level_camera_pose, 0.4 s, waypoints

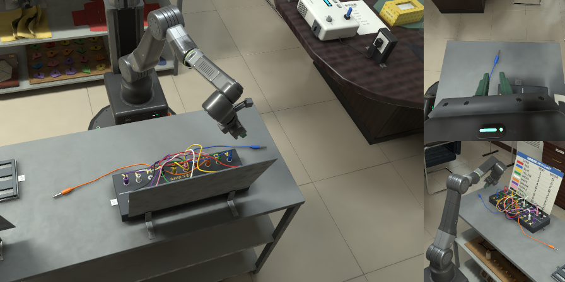R 236 1093 888, 50 82 26, 45 1 -89, 23. Base. Camera 1232, 9 79 60, 99 -12 0
R559773472550582526545501411023 B500500500

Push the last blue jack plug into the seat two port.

R574780478570570515521500402023
